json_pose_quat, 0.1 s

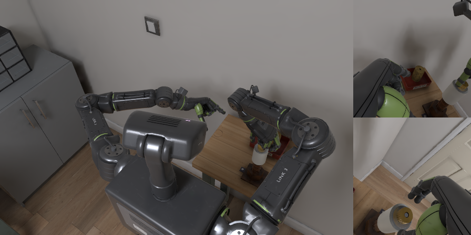R 461 -110 238, 0 0 -100, 6 -100 0, 58, tips 15 10 125, 24 83 126, 6 84 125, -10 40 65, -22 40 58. L 452 92 262, -10 -78 -61, -99 13 0, 70, tips 15 12 123, 15 -102 125, 6 -44 74, -10 -40 66, -22 -39 60. Base. Camera -241 -273 1146, 52 42 -74, 57 -82 -7
{"right": {"position": [0.461, -0.110, 0.238], "rotation": [0.000, -1.000, -0.031, 0.000], "gripper": 0.058, "thumb": [0.015, 0.010, 0.125], "index": [0.024, 0.083, 0.126], "middle": [0.006, 0.084, 0.125], "ring": [-0.010, 0.040, 0.065], "little": [-0.022, 0.040, 0.058]}, "left": {"position": [0.452, 0.092, 0.262], "rotation": [0.330, 0.592, -0.675, 0.292], "gripper": 0.070, "thumb": [0.015, 0.012, 0.123], "index": [0.015, -0.102, 0.125], "middle": [0.006, -0.044, 0.074], "ring": [-0.010, -0.040, 0.066], "little": [-0.022, -0.039, 0.060]}, "base": [0.000, 0.000, 0.000]}

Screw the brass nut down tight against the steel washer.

{"right": {"position": [0.461, -0.115, 0.262], "rotation": [0.006, -0.999, -0.044, -0.013], "gripper": 0.096, "thumb": [0.015, -0.012, 0.123], "index": [0.024, 0.106, 0.125], "middle": [0.006, 0.107, 0.125], "ring": [-0.010, 0.041, 0.066], "little": [-0.022, 0.040, 0.059]}, "left": {"position": [0.452, 0.092, 0.263], "gripper": 0.071, "thumb": [0.016, 0.012, 0.123], "index": [0.015, -0.105, 0.124]}}
